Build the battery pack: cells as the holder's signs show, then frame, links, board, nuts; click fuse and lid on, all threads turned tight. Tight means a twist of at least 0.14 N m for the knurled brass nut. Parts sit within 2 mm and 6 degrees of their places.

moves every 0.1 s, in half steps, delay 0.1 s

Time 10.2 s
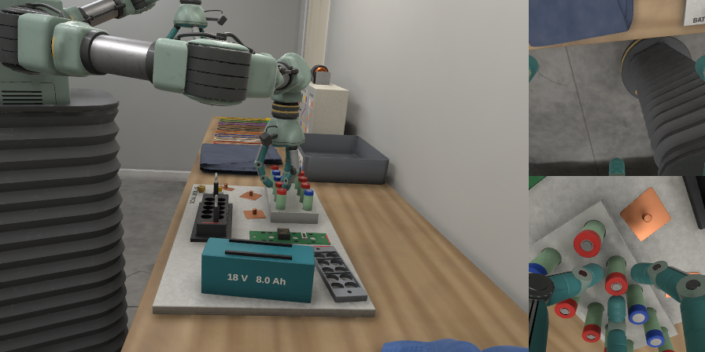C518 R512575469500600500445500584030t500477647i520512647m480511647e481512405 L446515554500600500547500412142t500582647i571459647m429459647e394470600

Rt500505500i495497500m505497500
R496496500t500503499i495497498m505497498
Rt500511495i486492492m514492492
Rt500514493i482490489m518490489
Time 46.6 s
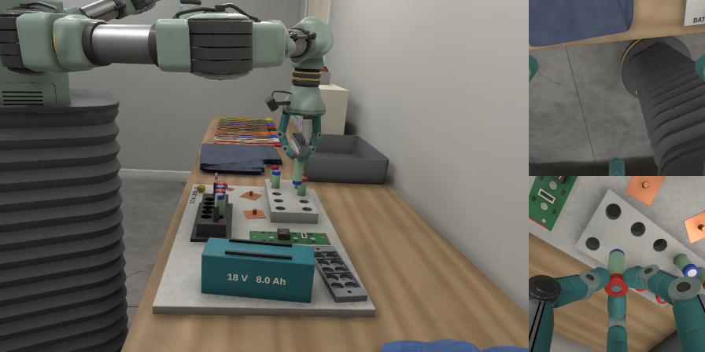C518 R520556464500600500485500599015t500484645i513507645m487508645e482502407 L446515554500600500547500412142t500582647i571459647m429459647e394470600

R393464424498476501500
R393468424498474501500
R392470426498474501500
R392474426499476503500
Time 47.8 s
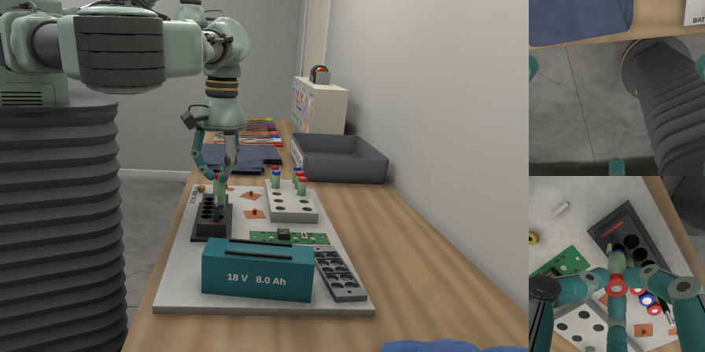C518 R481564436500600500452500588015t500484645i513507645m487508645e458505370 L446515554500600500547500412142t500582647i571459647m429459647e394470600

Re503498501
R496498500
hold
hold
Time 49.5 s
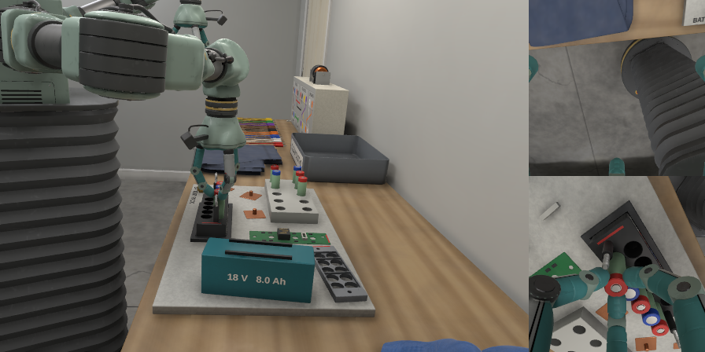C518 R481571436500600500452500588016t500483645i513507646m486508645e458507370 L446515554500600500547500412142t500582647i571459647m429459647e395470600

hold
hold
Ri502501500m499501500
Rt500499501i502502501m498501501
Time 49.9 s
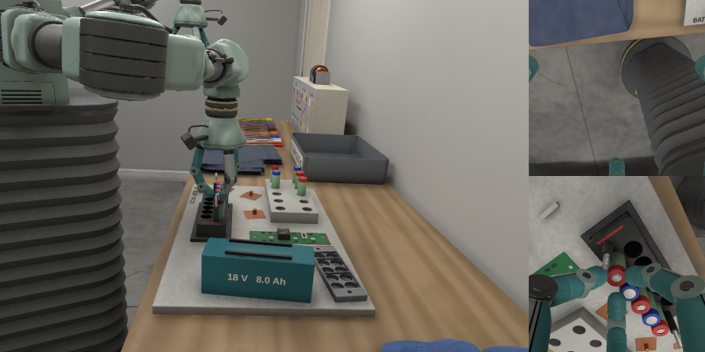C518 R481571436500600500452500588020t500481645i515508646m485509645e458507370 L446515554500600500547500412142t500582647i571459647m429459647e395470600

Rt500498501i503502501m498502501
Rt500498501m498501501
hold
Rt500499500
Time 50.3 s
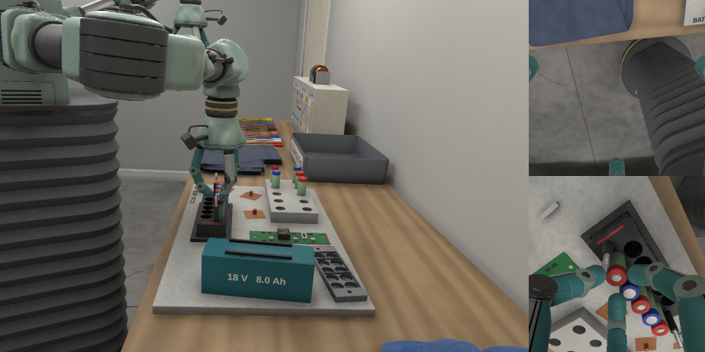C518 R481571436500600500452500588025t500480646i518510647m482510646e458507370 L446515554500600500547500412142t500582647i571459647m429459647e395470600

Rt500499500
hold
R502494504500496500500t500498500i502501500m498501500
R512486514500488500500
R526478530500476500500
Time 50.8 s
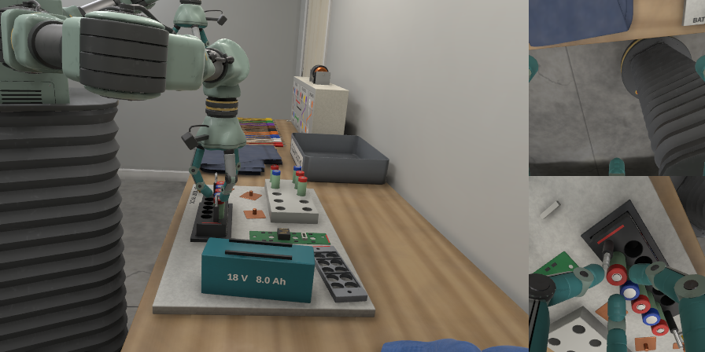C518 R481571437500600500451500587028t500478646i519511647m481511647e458507370 L446515554500600500547500412142t500582647i571459647m429459647e395470600

R543478546500466500500
R553484556500460500500
R560490562500458500500e553488567 Le504504498
R560492562500458500500
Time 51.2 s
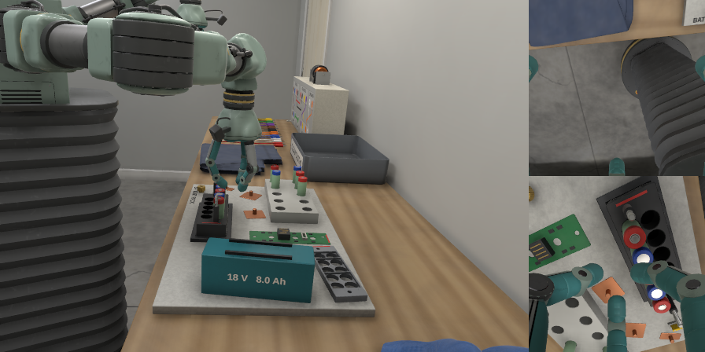C518 R490568445499600500434500575030t500477646i520511647m480511647e465506377 L446515554500600500547500412142t500582647i571459647m429459647e395470600

R559494560499458498500
R557494561501458497500
R557494561501458497500
R558494563502458499500
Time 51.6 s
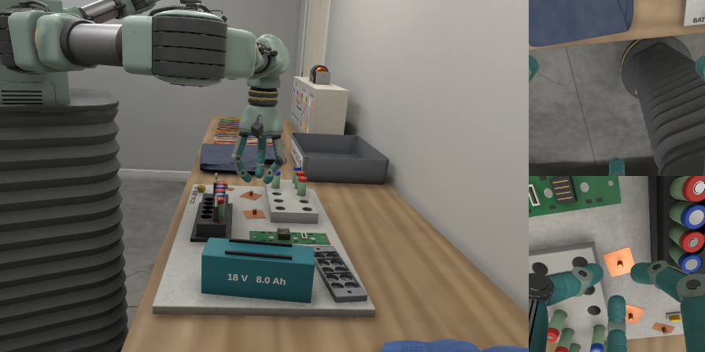C518 R501567456500600500416500555030t500477646i520511647m480511647e474504389 L446515554500600500547500412142t500582647i571459647m429459647e395470600

R558494563500458500500
R560494562500458500500
R559494560499458498500
R557496561501456497500
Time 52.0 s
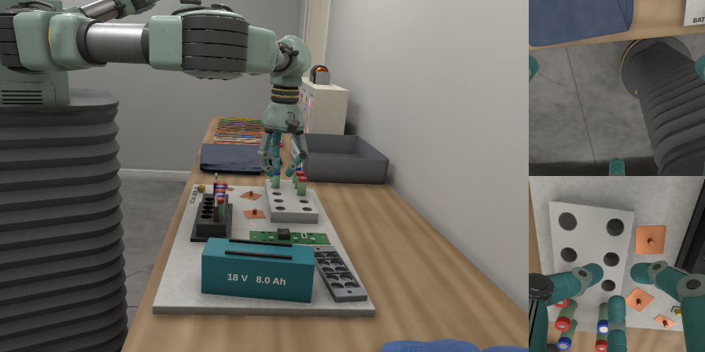C518 R513567467499600500405499530030t500477646i520511647m480511647e480503403 L446515554500600500547500412142t500582647i571459647m429459647e395470600

R557500561501456497500
R554504558502458499500
R544512548500464500500
R530518534499472498500
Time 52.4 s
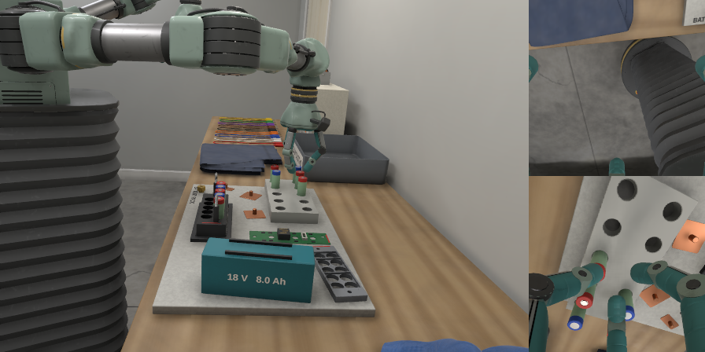C518 R524567478499600500400499504030t500477646i520511647m480511647e484502417 L446515554500600500547500412142t500582647i571459647m429459647e395470600

R515514517
R504506507501494497500
R497498499
hold
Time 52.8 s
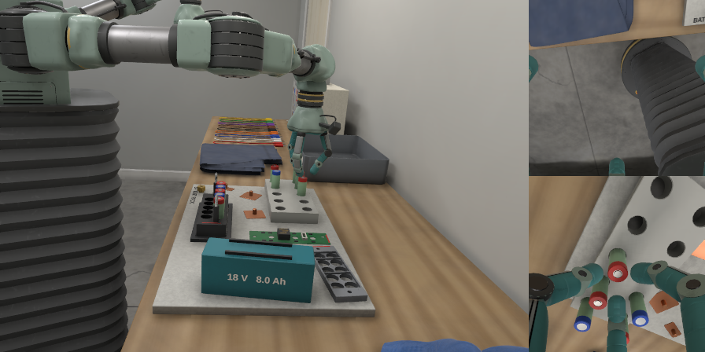C518 R527570482500600500400500494030t500477646i520511647m480511647e486503424 L446515554500600500547500412142t500582647i571459647m429459647e395470600

R497496499
R498498501
R498508501
R497516499
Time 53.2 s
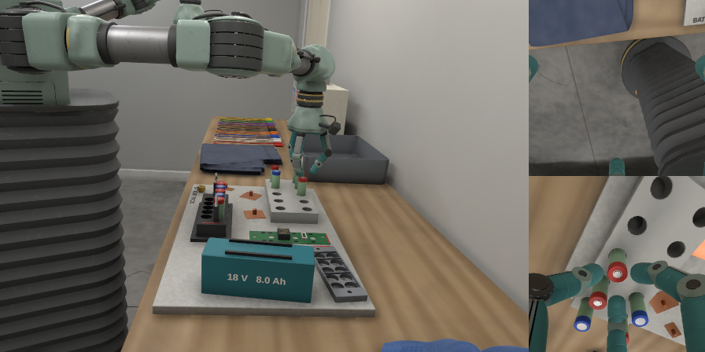C518 R527570481500600500400500494030t500477646i520511647m480511647e486503424 L446515554500600500547500412142t500582647i571459647m429459647e395470600

R497522499
R497520499
R497514499
R497508499
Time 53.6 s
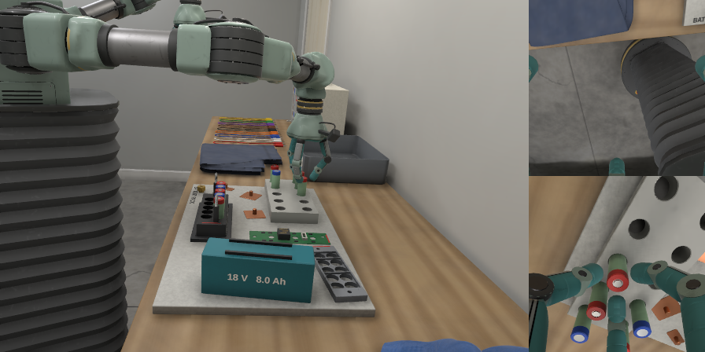C518 R527575481500600500400500494030t500477646i520511647m480511647e486505424 L446515554500600500547500412142t500582647i571459647m429459647e395470600

R497502499500500500500
hold
hold
Rt500505500i496498500m504498500
hold
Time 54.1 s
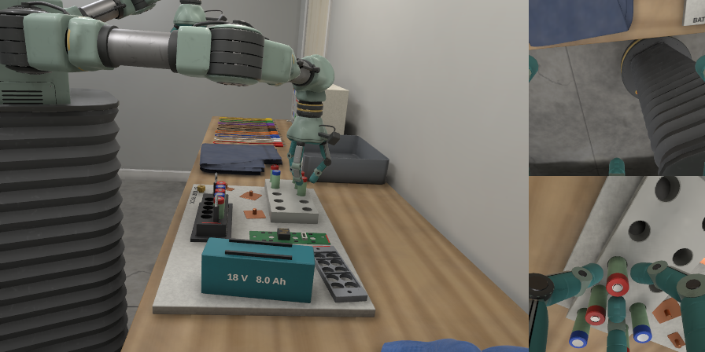C518 R527575481500600500400500494030t500477646i520511647m480511647e486506424 L446515554500600500547500412142t500582647i571459647m429459647e395470600

Rt500505500i495498500m504498500
Rt500501499i498499499m502499499
Rt500509496i488493494m513493494
Rt500517491i479487486m522487486
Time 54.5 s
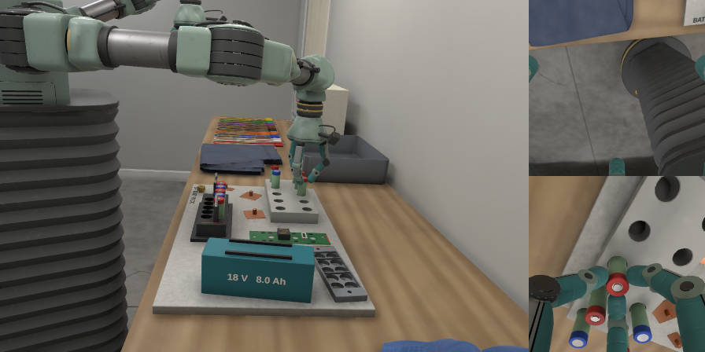C518 R527576481500600500400500494020t500482646i515509646m484509646e486506424 L446515554500600500547500412142t500582647i571459647m429459647e395470600

Rt500524487i471483479m529483479
Rt500523487
Rt500522487i473485480m526485480
Rt500521488i475485482m525485482
Rt500520489i475486483
Ri476486483m524486483
R496488502t500519490i476486484
